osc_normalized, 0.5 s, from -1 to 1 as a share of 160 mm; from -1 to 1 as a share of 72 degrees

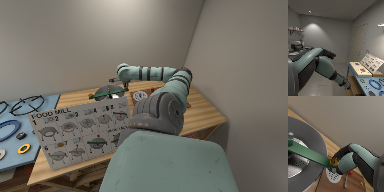R 231 -624 167, 1 2 -100, 23 -97 -1, 20, tips 13 22 104, 17 56 105, 3 55 105. L 389 250 586, 70 -47 -54, -67 -69 -27, 81, tips 13 10 103, 18 -89 104, 3 -89 105. Base. Head -80 43. Camera 20 -82 630, 11 -72 -69, -98 -17 3

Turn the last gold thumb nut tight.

[0.001, -0.001, 0.003, -0.004, 0.000, -0.426, 0.86, 0.000, 0.000, 0.000, 0.000, 0.000, 0.000, 0.000, 0.000, 0.000, 0.008, 0.000, -0.002, 0.000, 0.000, 0.000, -1.00, 0.000, 0.000, 0.000, 0.000, 0.000, 0.000, 0.000, 0.000, 0.000, 0.000, 0.000, 0.000, 0.000, 0.000]
